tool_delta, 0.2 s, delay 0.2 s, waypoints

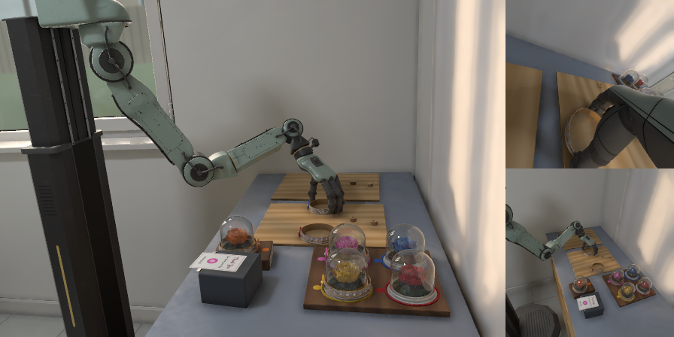R 199 519 1380, 0 100 0, 60 0 -80, 99, tips 20 -3 149, 27 115 150, 6 117 150, -16 114 145. Base. Camera 550, -2 27 96, 100 8 0

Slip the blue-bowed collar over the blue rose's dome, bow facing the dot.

R494516470500500500499t500500500i500500500m499499500r500496500 B500500500
